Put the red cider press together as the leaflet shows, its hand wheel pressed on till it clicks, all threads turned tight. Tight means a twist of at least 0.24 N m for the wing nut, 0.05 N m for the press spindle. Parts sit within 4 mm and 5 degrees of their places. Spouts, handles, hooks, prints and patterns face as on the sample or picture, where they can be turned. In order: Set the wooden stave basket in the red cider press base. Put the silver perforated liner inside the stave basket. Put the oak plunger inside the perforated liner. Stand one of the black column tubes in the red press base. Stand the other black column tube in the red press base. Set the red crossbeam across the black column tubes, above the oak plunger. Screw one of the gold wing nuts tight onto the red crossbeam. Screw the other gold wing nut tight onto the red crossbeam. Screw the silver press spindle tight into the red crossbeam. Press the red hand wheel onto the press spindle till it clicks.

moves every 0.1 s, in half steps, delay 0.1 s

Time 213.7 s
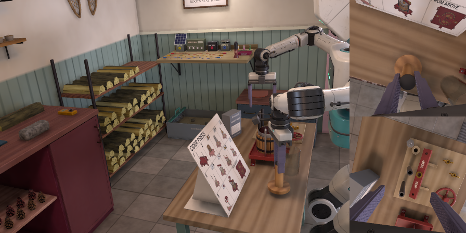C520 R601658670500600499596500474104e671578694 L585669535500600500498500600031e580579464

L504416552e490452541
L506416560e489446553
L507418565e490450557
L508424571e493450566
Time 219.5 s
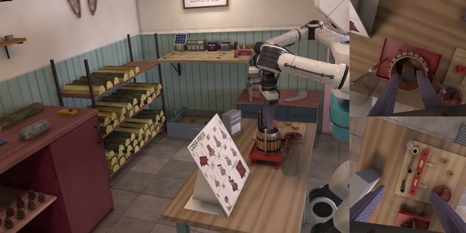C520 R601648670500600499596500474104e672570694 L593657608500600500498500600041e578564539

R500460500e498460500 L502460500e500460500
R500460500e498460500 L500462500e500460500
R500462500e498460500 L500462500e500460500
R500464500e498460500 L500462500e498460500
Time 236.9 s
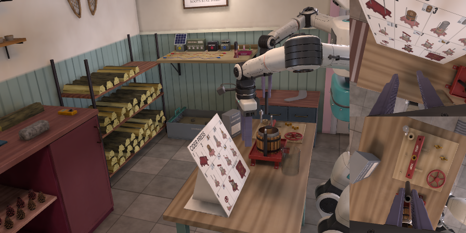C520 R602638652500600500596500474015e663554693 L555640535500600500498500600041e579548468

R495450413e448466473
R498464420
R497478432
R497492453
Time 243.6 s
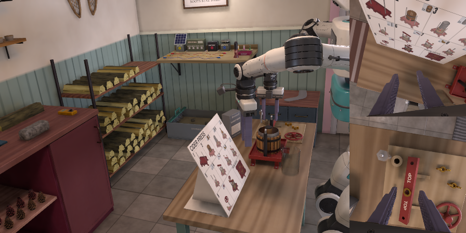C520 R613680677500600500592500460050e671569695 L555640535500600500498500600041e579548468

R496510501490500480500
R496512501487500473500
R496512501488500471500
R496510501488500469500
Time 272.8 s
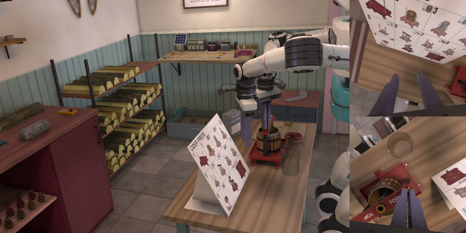C520 R586652590500600500407500463005e617575658 L555640535500600500498500600041e579548468

hold
hold
hold
R500500502500510500513
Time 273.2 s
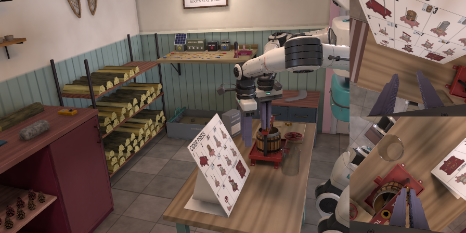C520 R585652590500600500402500480007e617576658 L555640535500600500498500600041e579548468

hold
hold
hold
hold
hold
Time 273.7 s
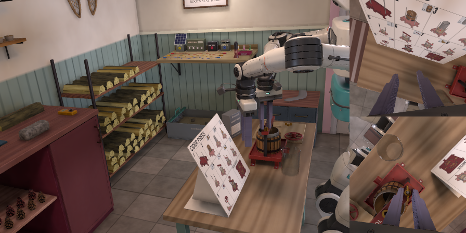C520 R585652591500600500401500483020e617576658 L555640535500600500498500600041e579548468

hold
hold
hold
R502490500
R503478505500498500537
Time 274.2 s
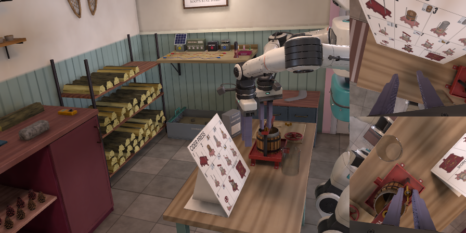C520 R586652590500600500401500484020e617576658 L555640535500600500498500600041e579548468

R507466516500488500500
R517460528500476498500
R527468546500470500500
R537484560500466500500
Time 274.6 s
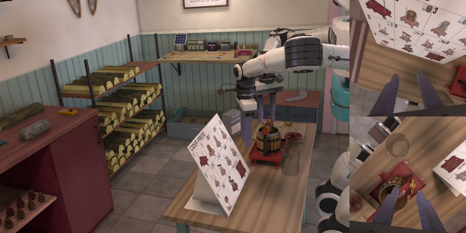C520 R588644595500600500404500473052e619572662 L555640535500600500498500600041e579548468

R542498574500464500500
R545506579500464498500e562492566
R547510581500464498500e570492565
R549510581500464498500e576494560
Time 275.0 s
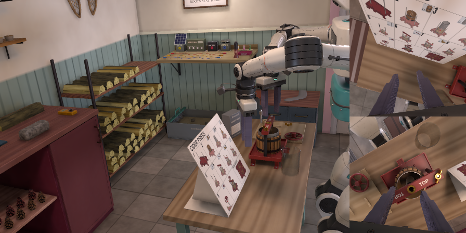C520 R597644611500600500414500448057e631570676 L555640535500600500498500600041e579548468

R548510583502464498500
R546510583502464500500
R547516581500464500500
R547522579500462498500
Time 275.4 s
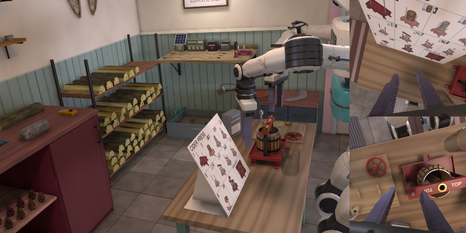C520 R608646629499600500432500427057e649569688 L555640535500600500498500600041e579548468

R546530577500462498500
R544536574500464498500
R542542574502464500500
R541546571502464500500
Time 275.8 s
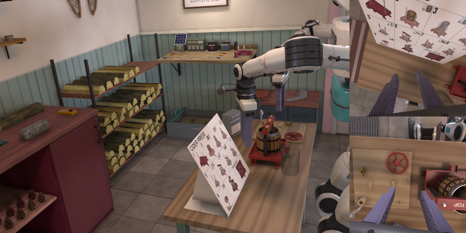C520 R617653645500600500454500411057e670571695 L555640535500600500498500600041e579548468

R541548571500464500500
R541550571500462500500
R543550572502462500500
R541548570502464500500
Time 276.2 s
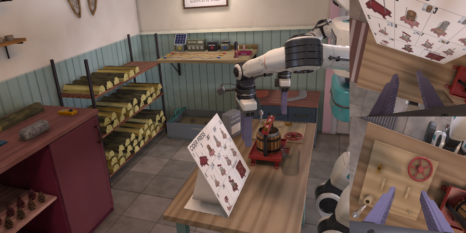C520 R625663659500600499477499403057e686571696 L555640535500600500498500600041e579548468

R541548570500464500500
R539550569500464500500
R535548560500466500500
R529544549502470500500
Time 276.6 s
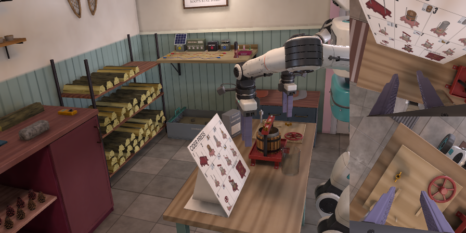C520 R635675676500600500507500400057e697571695 L555640535500600500498500600041e579548468

R520532535502478500500
R512520521500482498500
R504510509500472500500
R502504502500456500500
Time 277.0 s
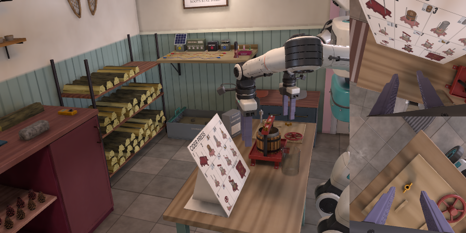C520 R639681682500600500525500403057e700571695 L555640535500600500498500600041e579548468

R500500500500440500500
R498500498500430500500
R500500500500424500500
R500498500500424500500
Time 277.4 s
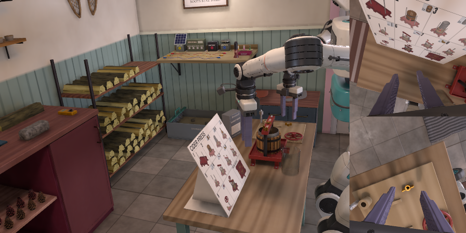C520 R639681682500600500565500424057e700571695 L555640535500600500498500600041e579548468

R500498500500434500500
R500500500500448500500
R500500500500470500500
hold
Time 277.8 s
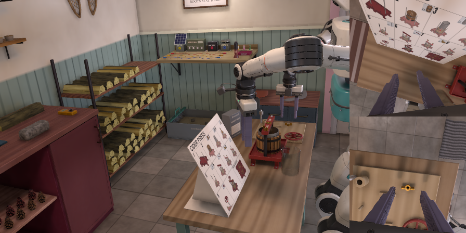C520 R639681682500600500591500458057e700571694 L555640535500600500498500600041e579548468

hold
R500510500500500498500
R500520500500498498500
R500534498500496500500
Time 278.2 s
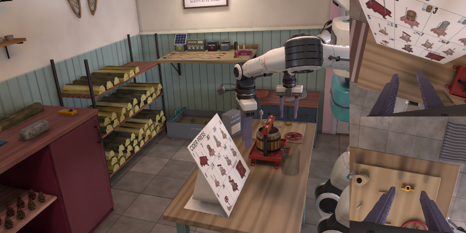C520 R639683682501600500593500462057e699571695 L555640535500600500498500600041e579548468

R500542500
R500538500500498500500
R500526500
hold
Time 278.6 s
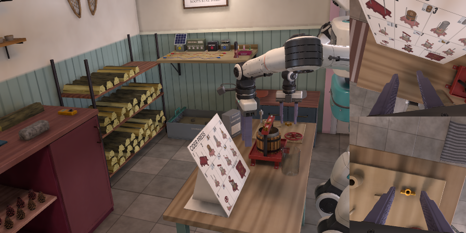C520 R639690682501600500593499464057e695574695 L555640535500600500498500600041e579548468

hold
R500500500
R500500500500500500467
hold
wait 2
